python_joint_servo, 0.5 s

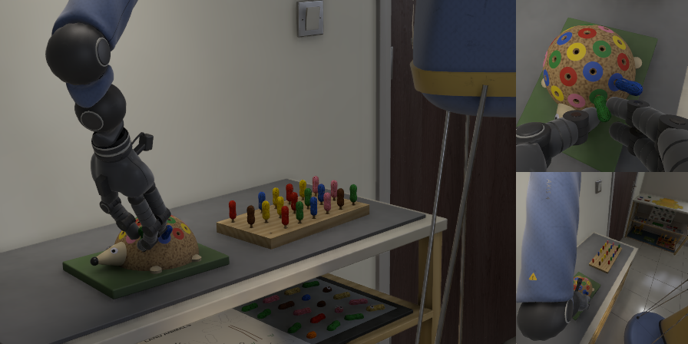R joints 92 9 -131 100 -76 -6 20, 660 -130 902, 2 -44 -90, -94 29 -17, 7, tips 0 -13 177, 15 14 178, -15 20 178. Torso joints 903. Base. Camera 55 1146 1357, 28 -93 -25, -96 -28 -3
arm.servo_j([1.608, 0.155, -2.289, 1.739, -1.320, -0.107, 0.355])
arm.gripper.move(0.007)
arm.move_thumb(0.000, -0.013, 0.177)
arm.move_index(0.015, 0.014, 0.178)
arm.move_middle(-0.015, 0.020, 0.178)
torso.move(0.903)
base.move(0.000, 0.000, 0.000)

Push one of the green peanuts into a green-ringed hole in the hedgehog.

arm.servo_j([1.614, 0.146, -2.278, 1.748, -1.331, -0.099, 0.367])
arm.gripper.move(0.013)
arm.move_thumb(0.000, -0.017, 0.177)
arm.move_index(0.015, 0.017, 0.178)
arm.move_middle(-0.015, 0.024, 0.178)
